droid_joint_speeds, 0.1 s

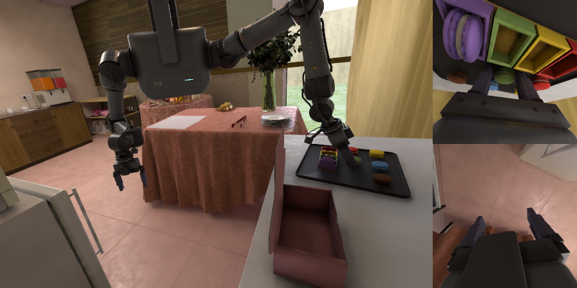R joints -34 23 -24 132 61 -95 -29, 197 -253 728, 0 0 -100, 0 -100 0, 94. L joints -55 134 -7 105 -27 -19 -165, 419 593 823, 24 44 -87, -88 48 0, 53. Torso joints 387. Base. Camera 994 71 1184, -93 8 -37, 13 99 -11

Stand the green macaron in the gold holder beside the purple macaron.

[0.00, 0.00, 0.00, 0.00, 0.00, 0.00, 0.00, 0.00, 0.00, 0.00, 0.00, 0.00, 0.00, 0.00, 0.00, 0.55, 0.000, 0.000, 0.000, 0.00]
